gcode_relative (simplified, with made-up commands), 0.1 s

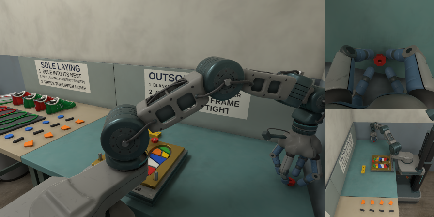R 512 -455 34, -1 0 -100, 86 -51 -1, 43, tips 0 -30 157, 31 0 158, 0 31 157, -31 0 157. Base. Camera -138 -315 450, 84 42 -34, 44 -90 0

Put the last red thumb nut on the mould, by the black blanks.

G91 G1 X-0.2 Y-0.7 Z-4.5 A0.0 B0.0 C0.3 S36.1
